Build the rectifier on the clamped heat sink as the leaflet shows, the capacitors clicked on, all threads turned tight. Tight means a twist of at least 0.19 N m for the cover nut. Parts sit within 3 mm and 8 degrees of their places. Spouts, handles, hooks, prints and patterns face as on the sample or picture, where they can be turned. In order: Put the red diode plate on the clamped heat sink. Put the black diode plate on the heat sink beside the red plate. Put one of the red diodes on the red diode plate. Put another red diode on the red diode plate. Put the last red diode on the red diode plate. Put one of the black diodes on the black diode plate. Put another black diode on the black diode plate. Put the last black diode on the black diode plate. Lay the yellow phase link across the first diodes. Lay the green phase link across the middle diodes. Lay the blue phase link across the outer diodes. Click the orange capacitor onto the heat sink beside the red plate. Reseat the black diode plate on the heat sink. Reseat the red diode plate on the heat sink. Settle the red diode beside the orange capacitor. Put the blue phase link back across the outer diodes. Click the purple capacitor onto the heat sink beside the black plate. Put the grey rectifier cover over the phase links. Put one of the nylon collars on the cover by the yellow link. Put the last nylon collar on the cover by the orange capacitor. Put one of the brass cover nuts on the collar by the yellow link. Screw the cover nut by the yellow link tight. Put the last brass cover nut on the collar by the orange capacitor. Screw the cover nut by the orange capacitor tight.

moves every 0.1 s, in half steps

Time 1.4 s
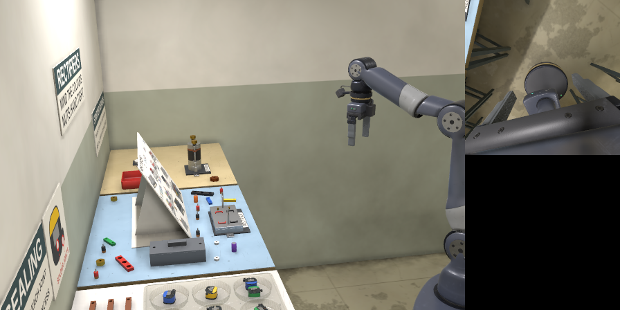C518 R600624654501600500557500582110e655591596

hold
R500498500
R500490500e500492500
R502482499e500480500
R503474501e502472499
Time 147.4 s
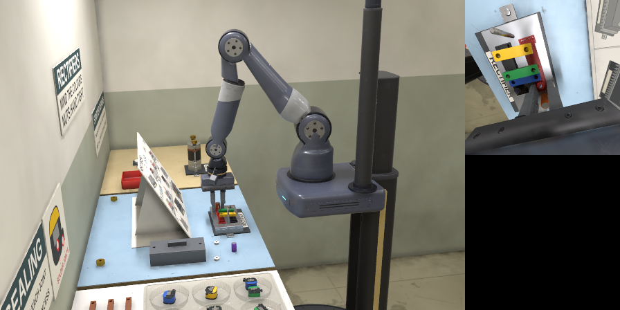C518 R484686661500600500402500482020e500544662

R504500499500504500500
R504502499
R503502501500502500500
R503502501
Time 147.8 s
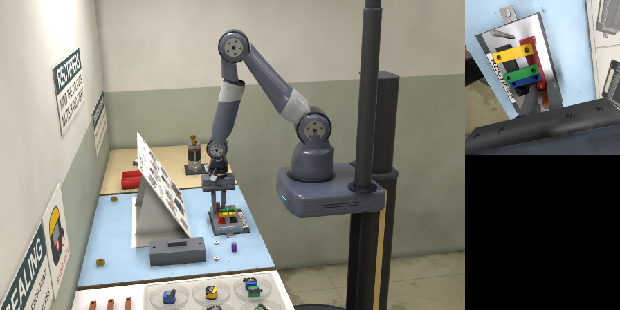C518 R485686661500600500401500484020e500544662

R500502500
R500502500
R500502500
hold
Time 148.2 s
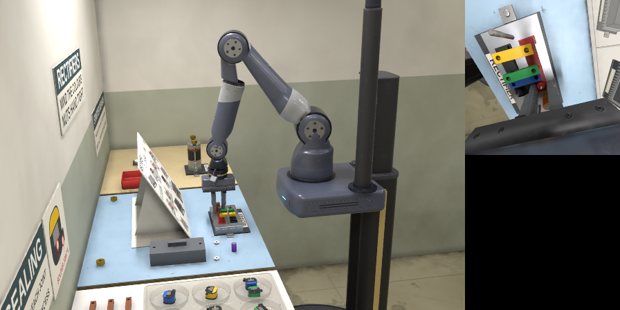C518 R485687661500600500401500484020e500545662

hold
hold
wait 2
R501500502498500501506
hold
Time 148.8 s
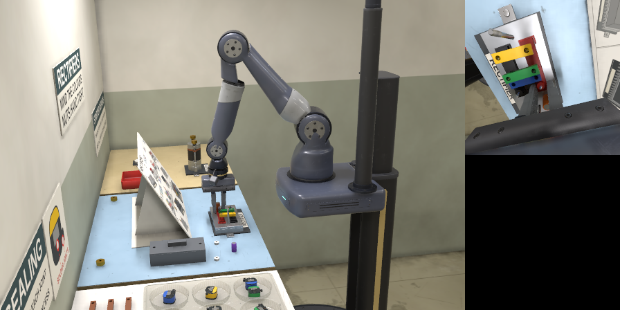C518 R485687661500600499401500484020e500545662

R503500501500500500500
R502500499
hold
hold
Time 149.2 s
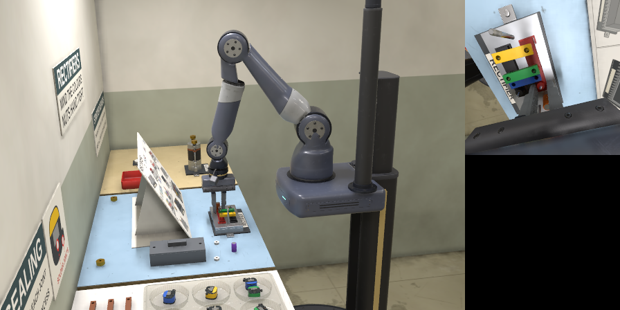C518 R485687661500600500401500484023e500545662

hold
hold
R501494502
R500486500
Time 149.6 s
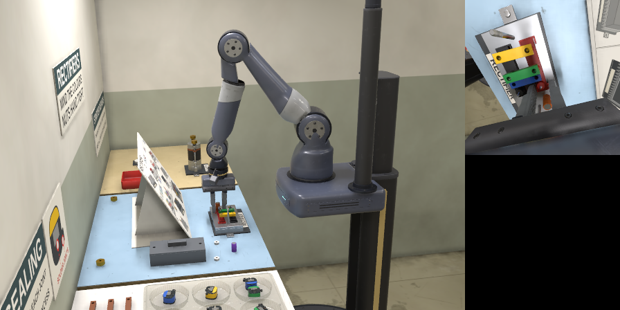C518 R485686661500600500401500484026e500545662

R502478496
R503476491
R502482492
hold
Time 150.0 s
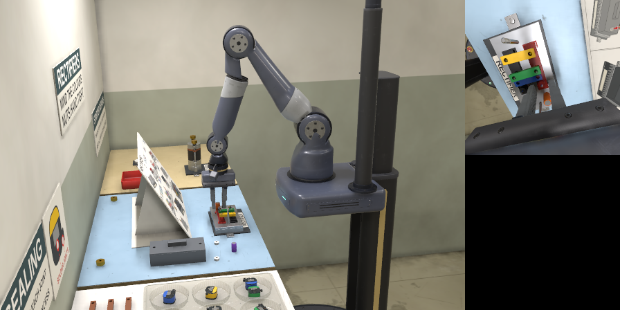C518 R485682660500600500401500484026e504541661

hold
hold
R503498501500500500483
hold
hold
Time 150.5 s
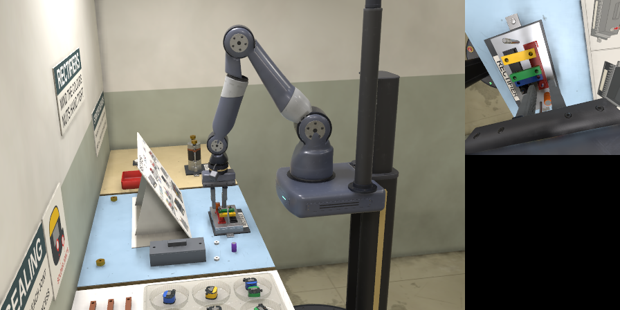C518 R485682660500600500401500484024e504541661

R500500500
hold
hold
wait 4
R499500503
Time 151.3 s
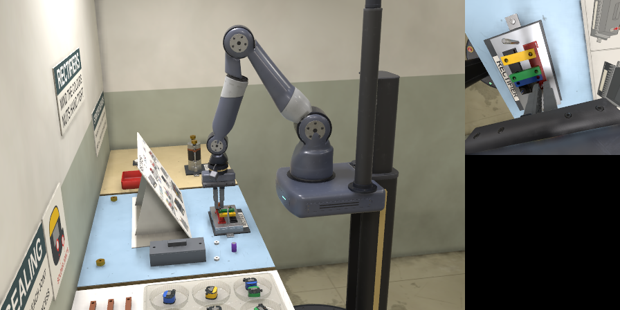C518 R485682660500600500401500484007e504541660

hold
hold
hold
R501502502
R501506502
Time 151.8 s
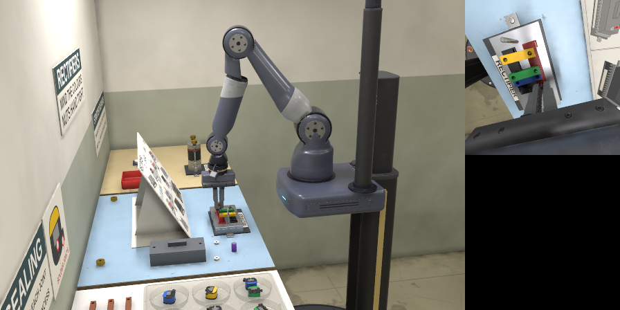C518 R485683660500600500401500484007e504541661

R500508500
R502510499
R503512501
R501516502
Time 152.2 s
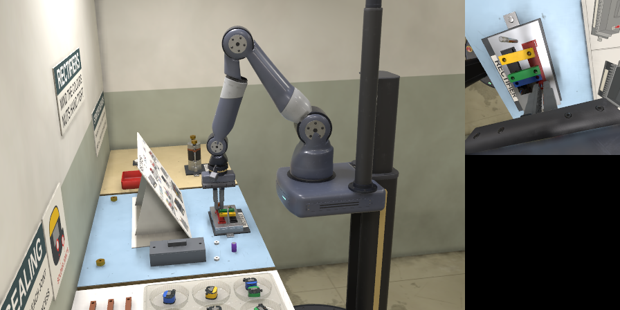C518 R485683660500600500401500484007e503542661

R501520502
R501522502
R501524502
R501528502
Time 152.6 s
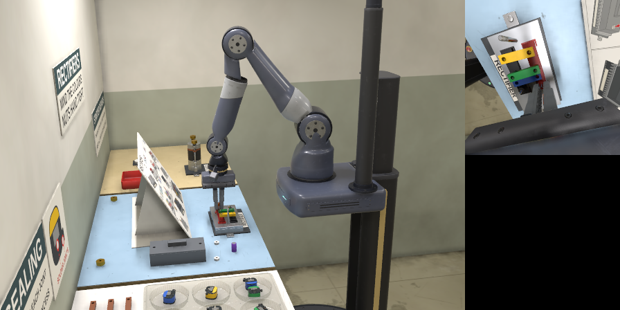C518 R485683660500600499401499484007e503542661

hold
hold
hold
R501522502
R503514501
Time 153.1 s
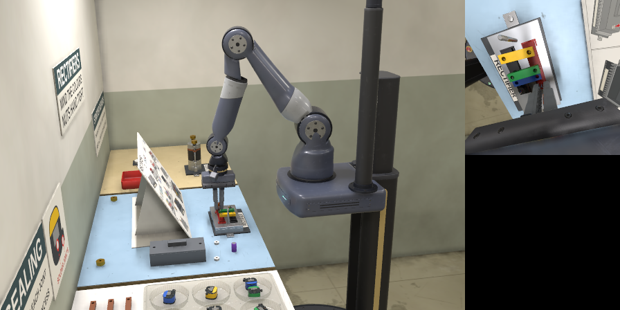C518 R485683660500600499401499484007e503542661

R503508501
R503500501
R503492501
R500482500
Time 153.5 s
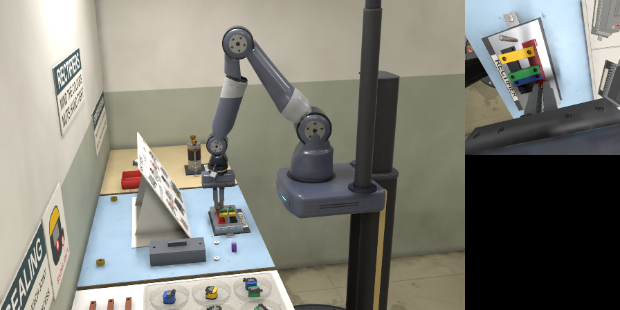C518 R485683660500600500401500484007e504541661

R500474500
R503474501500500500508
R504482499
R505490497500500500540
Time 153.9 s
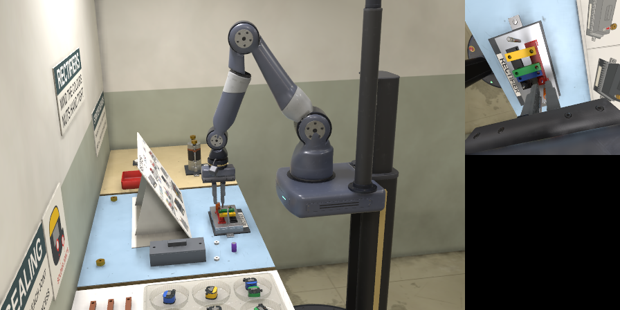C518 R485678660500600500401500484015e508537661

R510496493500500500540
R518498491500500500540
R521502488500498500533
R520504487
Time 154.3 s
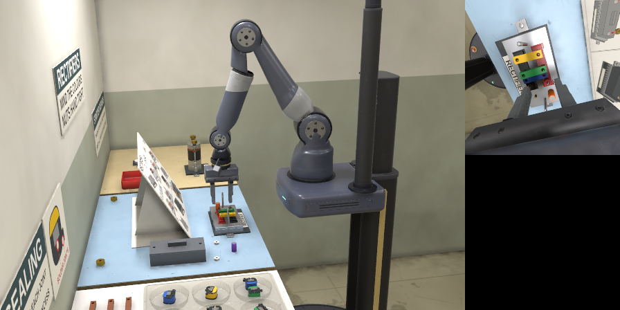C518 R488677658500600500401500484051e509537659

R515506490
R508506494
R504504499
hold
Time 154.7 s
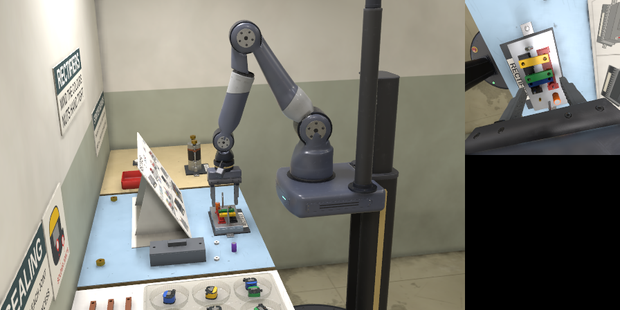C518 R490679657500600500401500483066e509537658

hold
hold
hold
R502510499
R503520501
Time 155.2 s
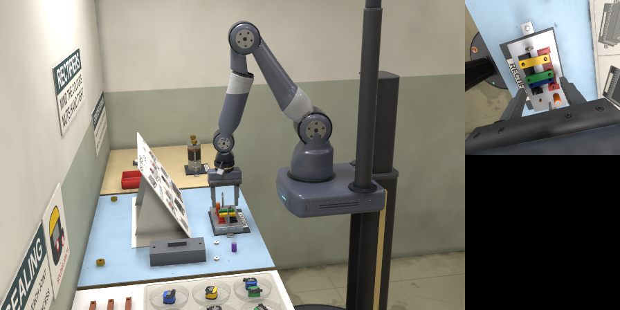C518 R490679656500600500401500483066e508538658

R501524502
R501522502
R500520500
R500514500
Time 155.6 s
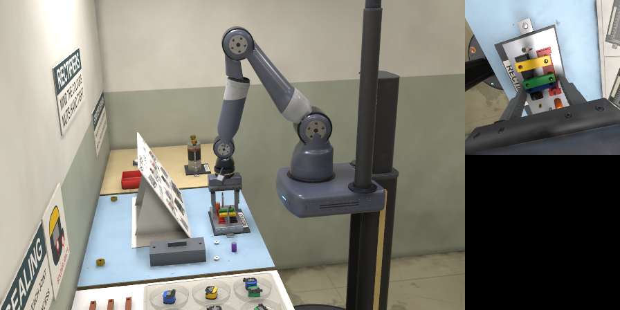C518 R490685656500600500401500483066e503542658

R501508502
hold
hold
R500498500500500500496
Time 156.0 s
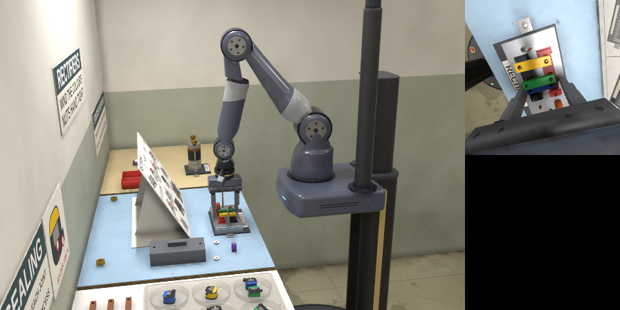C518 R490686657500600500401500483066e502543658

hold
R500500500500500500496
hold
R503500501498500501496
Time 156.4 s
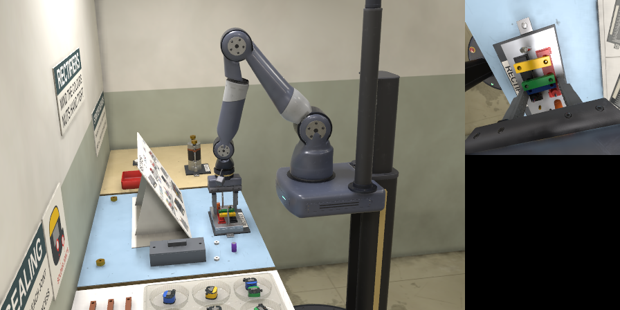C518 R490686656500600500401500483054e502543658

hold
R501498502500500500496
hold
R500500500500500500496
R500500500500500500505
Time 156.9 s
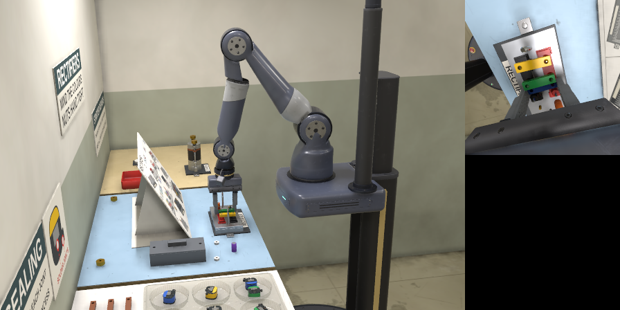C518 R490685657500600499401500483053e502543658

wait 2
R501498502
R502498503
R502498503
R501496502
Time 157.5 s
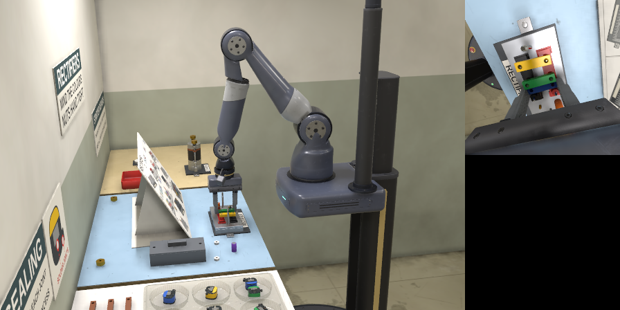C518 R490685657500600499401500483053e502543658

R501492502
R501486502
R501480502
R501478502
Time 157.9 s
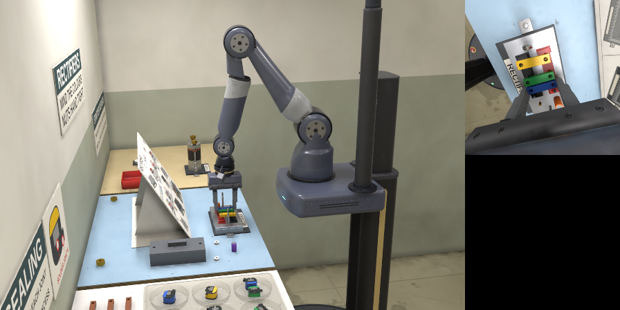C518 R490682657500600499401500483053e505540658

R501478502
R501480502
R501486504
R500494507
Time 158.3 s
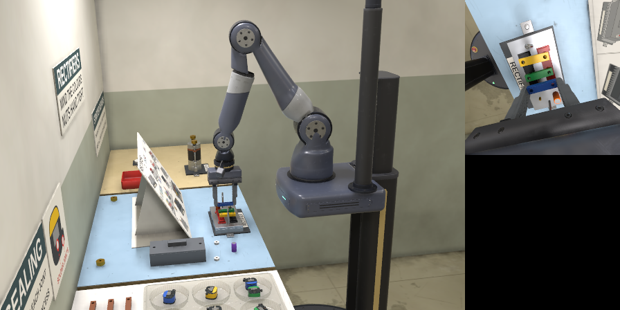C518 R490679657500600499401500483053e509537659

R499498513
R498500516
R499502513
R499504510
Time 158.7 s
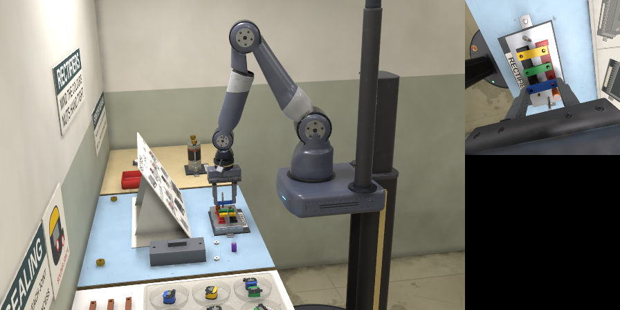C518 R490679660500600499401500483053e509537661

hold
hold
hold
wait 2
R500502500
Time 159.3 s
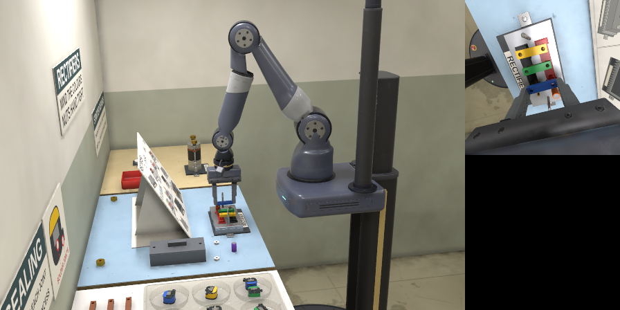C518 R490679661500600499401500483053e508537661

R500506500
R500508500
R500510500
R501510502
